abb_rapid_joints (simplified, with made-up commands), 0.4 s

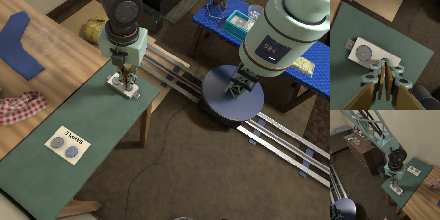R joints 31 48 99 0 33 -51, 721 -412 66, 0 0 -100, -34 94 0, 3. Torso joints 147. Camera 1026 -123 712, -41 -15 -90, -56 82 11
MoveAbsJ [30.8,48.0,99.4,-0.1,32.5,-50.6], v10, fine, tool0;
g_MoveTo 2.6;
Set_torso [147.0];

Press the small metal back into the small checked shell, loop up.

MoveAbsJ [30.8,48.4,99.5,-0.2,32.2,-50.5], v10, fine, tool0;
g_MoveTo 0.2;
